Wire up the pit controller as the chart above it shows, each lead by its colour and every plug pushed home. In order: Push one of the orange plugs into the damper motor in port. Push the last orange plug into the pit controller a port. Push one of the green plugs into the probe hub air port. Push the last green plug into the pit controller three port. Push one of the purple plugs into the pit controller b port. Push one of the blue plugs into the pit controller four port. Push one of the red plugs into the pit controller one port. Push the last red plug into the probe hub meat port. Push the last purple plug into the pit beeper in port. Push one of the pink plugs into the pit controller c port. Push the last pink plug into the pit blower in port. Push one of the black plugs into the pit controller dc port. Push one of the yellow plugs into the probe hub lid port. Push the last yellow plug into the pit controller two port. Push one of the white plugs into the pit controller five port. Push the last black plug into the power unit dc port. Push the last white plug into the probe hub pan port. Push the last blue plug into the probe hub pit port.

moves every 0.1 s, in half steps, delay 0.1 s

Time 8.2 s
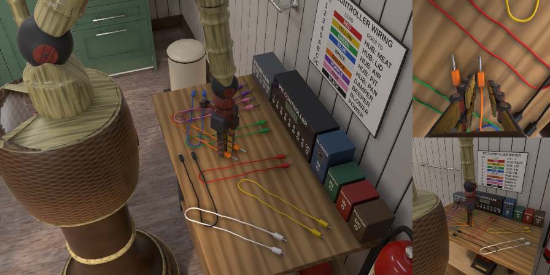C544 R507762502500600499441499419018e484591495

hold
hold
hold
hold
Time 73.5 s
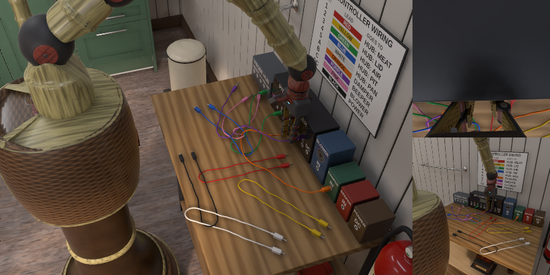C544 R563752508499600499531500405021e498601493

R415464558500472500500
R404480574500448500500
R408492577501430502500
R418496570501422502500
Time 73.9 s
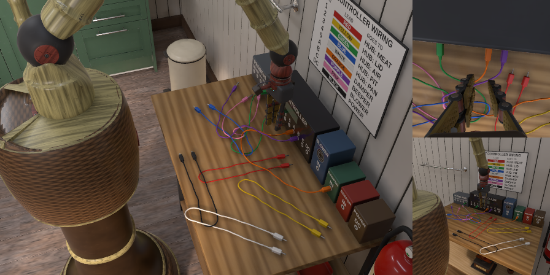C544 R548744518500600499548499412027e490589500

R427498561501418502500
R432498557501418502500
R433498554501420502500
R434494553501420502500
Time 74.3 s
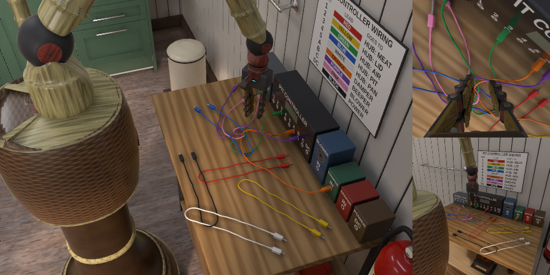C544 R533745531500600499587500451027e483585509

R434496553503420501500
R433496556503418501500
R432498557501418502500
R429498560500420500500
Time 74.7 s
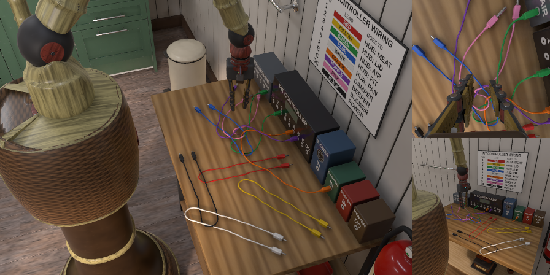C544 R520744543500600499600500505027e476583517

R425502562503424501500
R419512563503430501500
R433526554501444502500
R454542537501464502500
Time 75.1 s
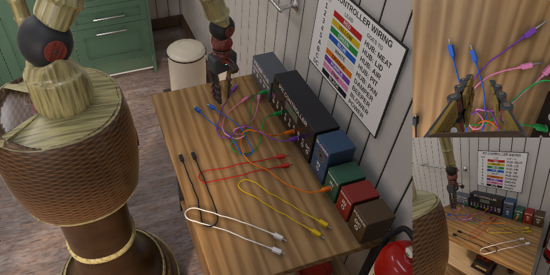C544 R505746556501600500583500556027e469582527

R475544518503482501500
R491536504
R496520497
R498508496
